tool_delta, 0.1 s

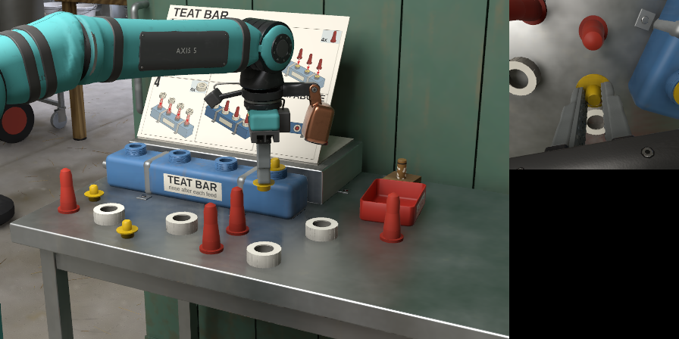R 11 472 1353, 0 100 0, -6 0 100, 16. Camera 583, 0 32 95, 100 1 0

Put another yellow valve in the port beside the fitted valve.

R521554470500500500494
